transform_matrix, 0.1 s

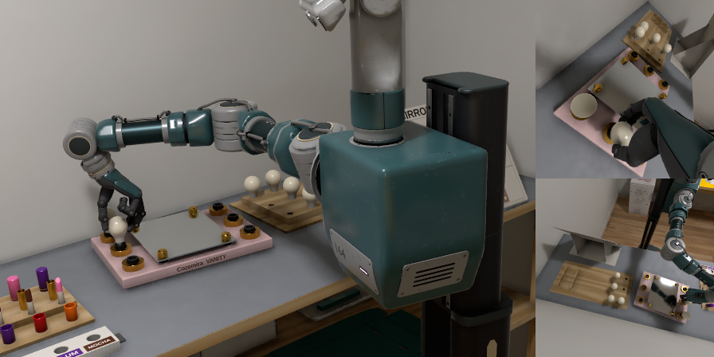R 362 -642 96, 24 5 -97, -95 -20 -25, 35, tips 16 20 124, 24 71 125, 5 70 126, -10 43 56, -22 42 51. Base. Camera 510 845 677, -31 -90 -32, -94 34 -7
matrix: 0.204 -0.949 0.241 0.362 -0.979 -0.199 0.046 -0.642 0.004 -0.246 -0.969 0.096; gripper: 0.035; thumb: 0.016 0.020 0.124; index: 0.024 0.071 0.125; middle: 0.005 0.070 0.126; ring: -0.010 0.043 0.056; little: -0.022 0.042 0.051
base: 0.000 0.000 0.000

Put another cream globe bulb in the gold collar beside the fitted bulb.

matrix: 0.212 -0.947 0.240 0.362 -0.977 -0.207 0.049 -0.643 0.004 -0.245 -0.969 0.097; gripper: 0.021; thumb: 0.016 0.023 0.124; index: 0.024 0.069 0.125; middle: 0.005 0.068 0.126; ring: -0.010 0.043 0.055; little: -0.021 0.042 0.051
